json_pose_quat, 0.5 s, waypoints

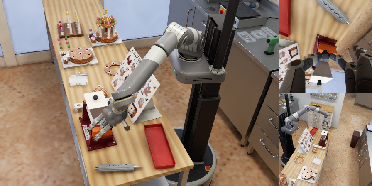R 561 449 221, 17 -33 -93, 88 47 0, 23, tips 0 -25 175, 30 95 176, 0 21 177, -30 98 175. Base. Camera 625 1538 1333, -14 -76 -64, -99 13 5
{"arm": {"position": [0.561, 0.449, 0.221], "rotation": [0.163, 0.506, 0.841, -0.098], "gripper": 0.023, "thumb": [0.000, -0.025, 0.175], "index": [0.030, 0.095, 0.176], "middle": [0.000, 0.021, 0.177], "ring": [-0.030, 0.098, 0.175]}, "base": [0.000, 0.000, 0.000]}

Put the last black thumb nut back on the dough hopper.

{"arm": {"position": [0.605, 0.377, 0.221], "rotation": [0.176, 0.385, 0.903, -0.076], "gripper": 0.008, "thumb": [0.000, -0.014, 0.171], "index": [0.030, 0.095, 0.177], "middle": [0.000, 0.003, 0.170], "ring": [-0.030, 0.097, 0.176]}}
